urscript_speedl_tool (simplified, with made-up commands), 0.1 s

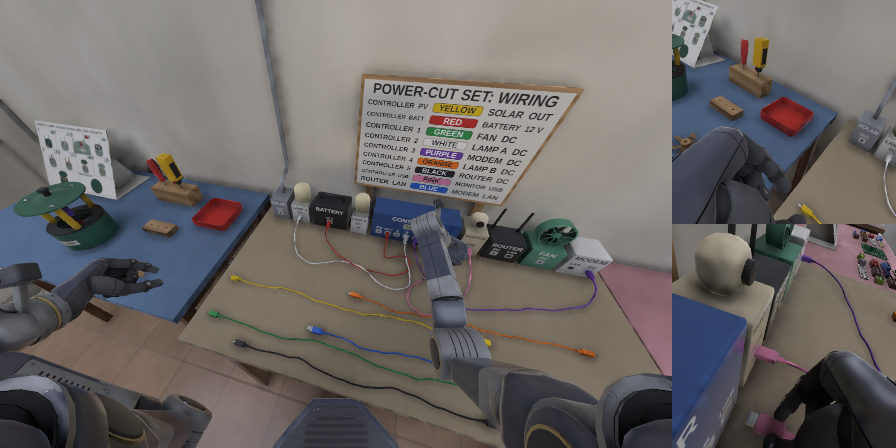R 382 630 467, 11 93 34, 94 1 -33, 6, tips 16 32 124, 16 59 125, 7 45 62, -10 43 56, -22 42 51. L -382 411 247, 56 70 45, 62 0 -78, 12, tips 15 -28 125, 15 -66 125, 6 -44 75, -10 -40 66, -22 -39 59. Base. Head 0 46. Camera 673, 0 72 70, 100 0 0

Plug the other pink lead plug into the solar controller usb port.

right: speedl(in_tool([0.000, 0.000, 0.000, 0.00, 0.00, 0.00]), a=5)
right: rq_move(255)
right: set_thumb([0.000, 0.000, 0.000])
right: set_index([0.000, 0.000, 0.000])
right: set_middle([0.000, 0.000, 0.000])
right: set_ring([0.000, 0.000, 0.000])
right: set_little([0.000, 0.000, 0.000])
left: speedl(in_tool([0.000, 0.000, 0.000, 0.00, 0.00, 0.00]), a=5)
left: rq_move(224)
left: set_thumb([0.000, 0.000, 0.000])
left: set_index([0.000, 0.000, 0.000])
left: set_middle([0.000, 0.000, 0.000])
left: set_ring([0.000, 0.000, 0.000])
left: set_little([0.000, 0.000, 0.000])
set_base([0.000, 0.000, 0.00])
set_head([0.00, 0.00])
